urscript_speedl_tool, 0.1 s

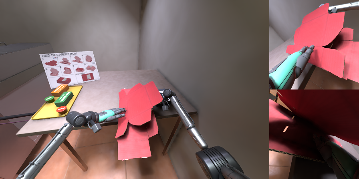R 86 492 443, -13 99 5, -96 -14 23, 32, tips 59 102 74, 26 143 97, 3 154 101, -17 145 97, -40 123 85. L -98 467 314, 31 95 3, -54 20 -82, 31, tips 56 -104 74, 26 -143 96, 4 -155 100, -18 -145 98, -40 -123 85. Base. Head -10 26. Camera 1287, 2 56 83, 100 -3 0

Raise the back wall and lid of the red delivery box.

speedl(in_tool([0.000, 0.000, 0.000, 0.00, 0.00, 0.00]), a=5) # right
rq_move(218) # right
set_thumb([-0.019, 0.003, -0.008]) # right
set_index([0.000, 0.000, 0.000]) # right
set_middle([0.000, 0.000, 0.000]) # right
set_ring([0.000, 0.000, 0.000]) # right
set_little([0.000, 0.000, 0.000]) # right
speedl(in_tool([0.009, -0.007, 0.009, 0.00, 0.00, 0.00]), a=5) # left
rq_move(182) # left
set_thumb([0.000, 0.000, 0.000]) # left
set_index([0.009, 0.002, -0.001]) # left
set_middle([0.000, 0.000, 0.000]) # left
set_ring([0.000, 0.000, 0.000]) # left
set_little([0.000, 0.000, 0.000]) # left
set_base([0.000, 0.000, 0.00])
set_head([0.00, 0.00])
